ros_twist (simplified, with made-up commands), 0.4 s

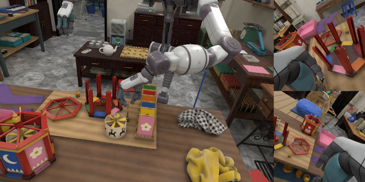R 602 -437 345, 0 0 -100, 98 18 0, 26, tips 22 35 153, 30 82 155, 6 81 154. L 784 97 140, 0 0 -100, -61 79 0, 18, tips 22 -39 154, 30 -78 155, 6 -77 155. Camera 1465 425 694, -77 -33 -54, -44 89 8

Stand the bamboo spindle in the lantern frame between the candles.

right_twist: {linear: {x: 0.000, y: 0.000, z: 0.000}, angular: {x: 0.00, y: 0.00, z: 0.00}}
right_gripper: {position: 0.026}
right_thumb: {thumb_x: 0.000, thumb_y: 0.000, thumb_z: 0.000}
right_index: {index_x: 0.000, index_y: 0.000, index_z: 0.000}
right_middle: {middle_x: 0.000, middle_y: 0.000, middle_z: 0.000}
left_twist: {linear: {x: 0.001, y: 0.002, z: -0.101}, angular: {x: 0.00, y: 0.00, z: 0.00}}
left_gripper: {position: 0.017}
left_thumb: {thumb_x: 0.000, thumb_y: -0.001, thumb_z: 0.000}
left_index: {index_x: 0.000, index_y: 0.002, index_z: 0.000}
left_middle: {middle_x: -0.001, middle_y: -0.002, middle_z: -0.003}
